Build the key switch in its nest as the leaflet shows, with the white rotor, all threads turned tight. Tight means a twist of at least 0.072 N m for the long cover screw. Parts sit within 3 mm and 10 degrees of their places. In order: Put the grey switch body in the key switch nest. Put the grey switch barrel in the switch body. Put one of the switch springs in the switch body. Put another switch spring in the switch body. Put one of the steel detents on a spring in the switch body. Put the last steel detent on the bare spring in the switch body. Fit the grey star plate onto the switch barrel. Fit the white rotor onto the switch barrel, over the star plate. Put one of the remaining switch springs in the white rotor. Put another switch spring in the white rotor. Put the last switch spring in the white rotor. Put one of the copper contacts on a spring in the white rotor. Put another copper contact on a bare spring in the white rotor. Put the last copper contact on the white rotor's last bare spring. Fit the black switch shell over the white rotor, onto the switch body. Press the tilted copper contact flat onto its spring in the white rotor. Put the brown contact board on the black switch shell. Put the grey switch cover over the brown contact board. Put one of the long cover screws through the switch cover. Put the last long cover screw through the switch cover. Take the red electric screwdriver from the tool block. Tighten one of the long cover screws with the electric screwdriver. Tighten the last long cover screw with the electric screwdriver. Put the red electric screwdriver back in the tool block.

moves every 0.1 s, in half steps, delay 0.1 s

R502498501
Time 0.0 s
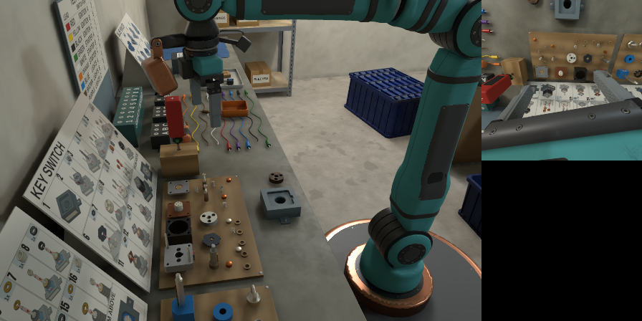C533 R480585429500600500541500409110

R505498485500504500500
R505498462500512500500
R508500431500520500500
R511506407500528500500
R512520397500530500500
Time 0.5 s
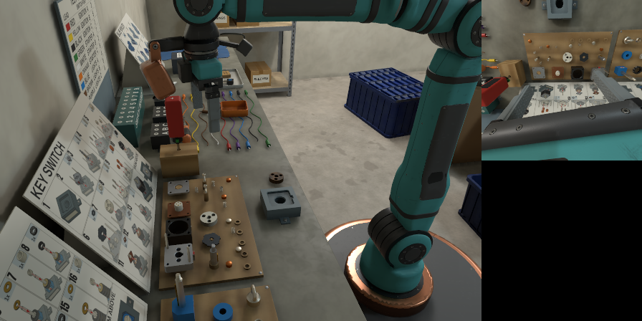C533 R480585420500600500532500405110

R513538402499528502500
R510556417499524502500
R508572438498518499500
R506582460498512499500
R503586478
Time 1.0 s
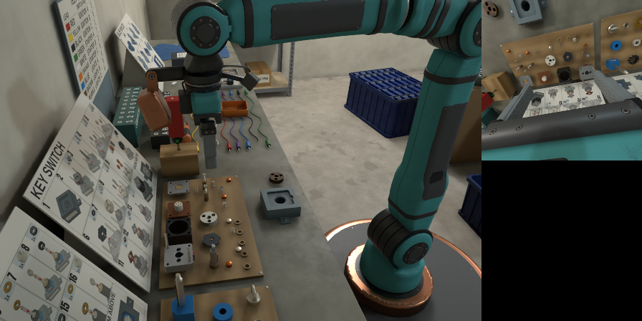C533 R482597404500600500516500401110

R503582489
R504572495
R502552499
R502530501
hold
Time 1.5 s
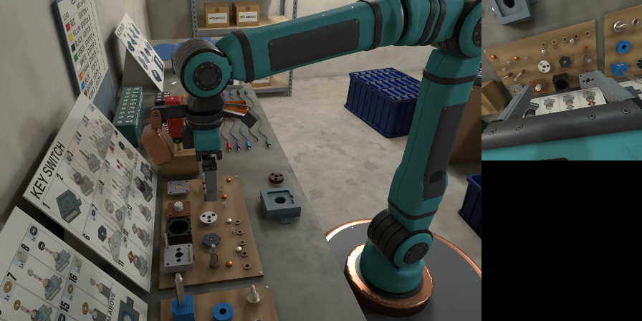C533 R482610402500600500515500401110

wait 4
R502496501
R504496501
hold
R504496501
hold
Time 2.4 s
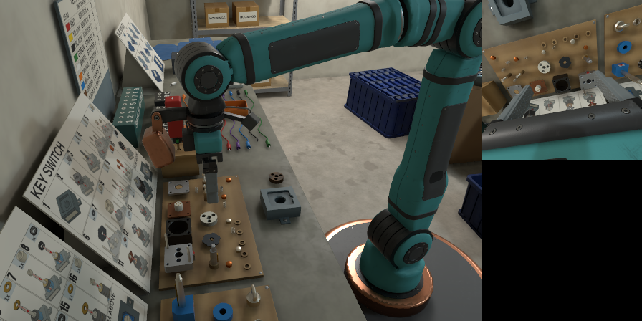C533 R482611402500600500515500401110

hold
R483498474499502510460
R461500449498502520500
R437510418495500530500
R428524407496500534500
R432546413495500532500
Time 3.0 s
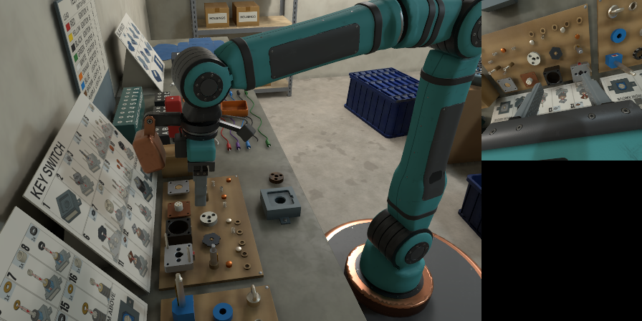C533 R474612392487599499515500401070

R445566427496500528500
R464576452
R481574471497498511500
R493552489
R499528498499500504500
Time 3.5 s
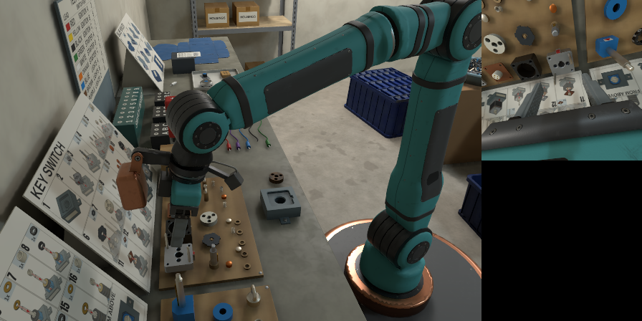C533 R466625382475597497515500401070

hold
hold
hold
R500518500
R501538498
R501560498
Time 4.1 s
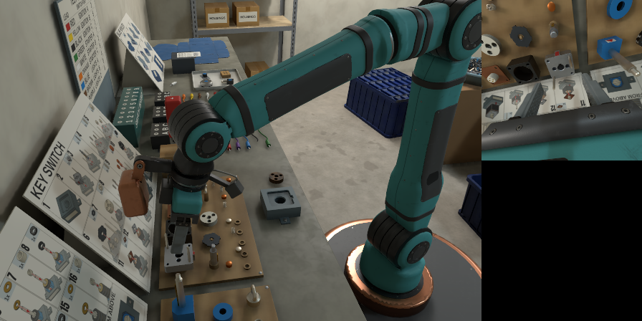C533 R466629382474597497515500401070

R500566500
R502558501
R501542502
R502524501
hold
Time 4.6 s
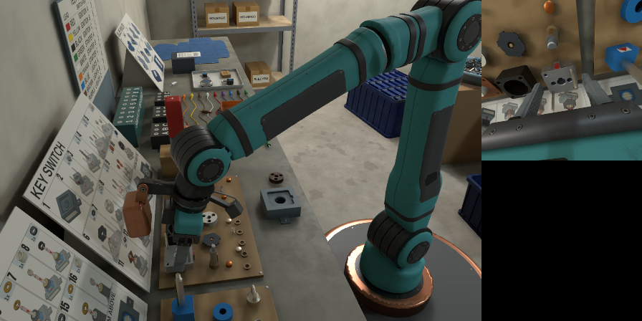C533 R466640381474597497515500401070

R502502501
hold
hold
R502498501500500500460
R502498501500500500460
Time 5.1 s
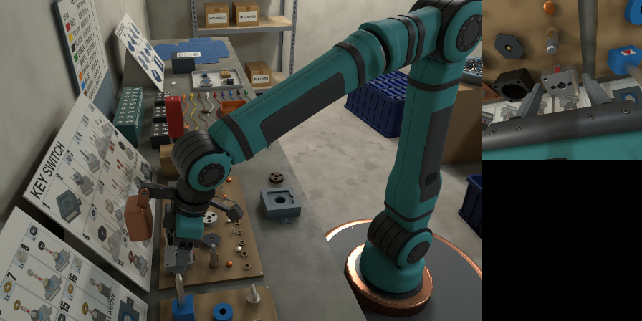C533 R466641381474597497515500401056

R502498501500500500460
R502498501500500500490
R502482501500500500490
R502458501500500500490
R518436516
R546430541
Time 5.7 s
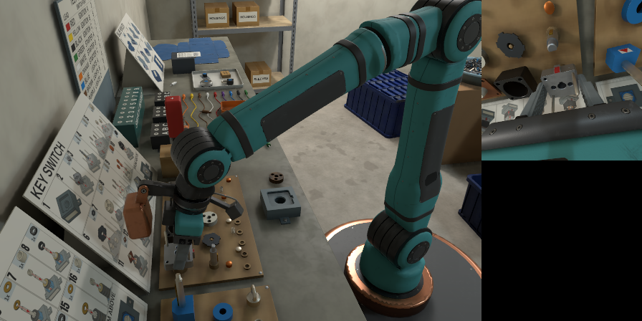C533 R466637382474597497515501401056

R577442569
R597462588
R607480595
R610492598
R610496598
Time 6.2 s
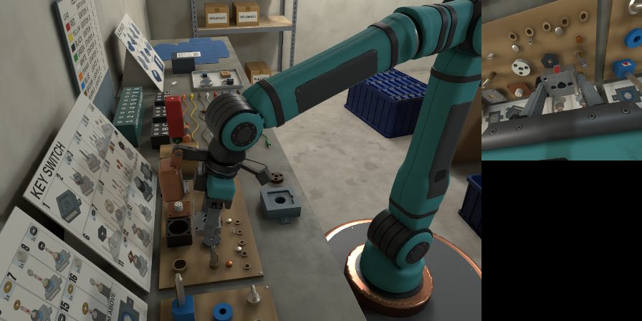C533 R482630396474596496515500401056

R610496598
R610498598
R610498598
R608498598
R607500595
